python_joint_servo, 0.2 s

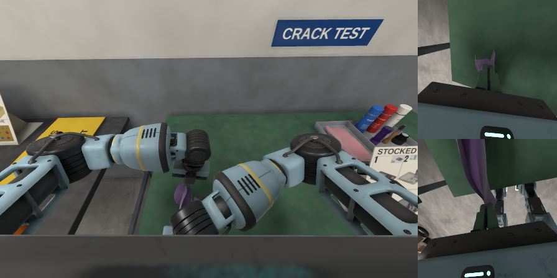R joints 79 4 -104 124 -121 77 123, 178 76 121, 0 23 -97, 1 -97 -23, 4. L joints 79 19 -92 101 70 -100 -96, 376 81 122, -1 23 -97, 2 -97 -23, 3. Torso joints 517. Base. Head 0 46. Camera 93 1 643, 70 0 -72, 0 -100 0
right.servo_j([1.383, 0.069, -1.818, 2.160, -2.114, 1.341, 2.145])
right.gripper.move(0.004)
left.servo_j([1.380, 0.332, -1.600, 1.768, 1.222, -1.738, -1.675])
left.gripper.move(0.003)
torso.move(0.517)
base.move(0.000, 0.000, 0.000)
head.move(0.002, 0.799)

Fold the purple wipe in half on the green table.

right.servo_j([1.365, 0.144, -1.864, 2.201, -2.192, 1.276, 2.140])
right.gripper.move(0.000)
left.servo_j([1.365, 0.256, -1.629, 1.690, 1.203, -1.750, -1.666])
left.gripper.move(0.000)
head.move(0.000, 0.799)
